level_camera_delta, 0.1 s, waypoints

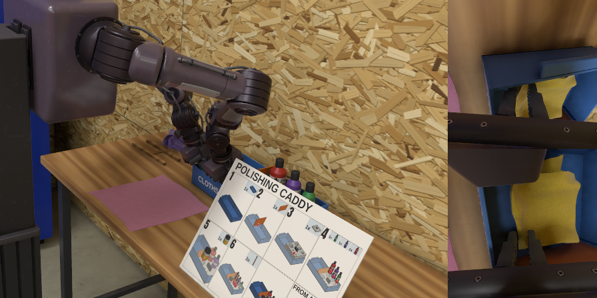R 81 807 1619, 22 91 34, 74 -39 55, 15. L 28 808 1690, 45 89 3, 74 -39 54, 15. Base. Camera 846, 3 39 92, 100 -8 0

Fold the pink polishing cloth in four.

R499495500498500503500 L499495500497500503500 B500500500
